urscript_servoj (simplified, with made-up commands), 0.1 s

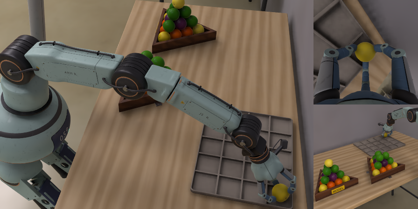R joints 7 69 35 2 35 59, 805 -102 41, 53 -6 -85, 32 -91 26, 46, tips 0 -31 146, 26 16 146, -28 16 146. Torso joints 263. Base. Camera 614 -895 1113, -17 69 -70, 97 24 0
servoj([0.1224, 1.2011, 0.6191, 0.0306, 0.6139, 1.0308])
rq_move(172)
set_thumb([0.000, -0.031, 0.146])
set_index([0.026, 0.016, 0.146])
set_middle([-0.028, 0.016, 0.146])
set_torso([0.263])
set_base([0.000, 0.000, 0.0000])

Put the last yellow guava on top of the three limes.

servoj([0.1212, 1.1882, 0.6314, 0.0292, 0.6140, 1.0329])
rq_move(199)
set_thumb([0.000, -0.023, 0.144])
set_index([0.016, 0.010, 0.143])
set_middle([-0.018, 0.010, 0.143])
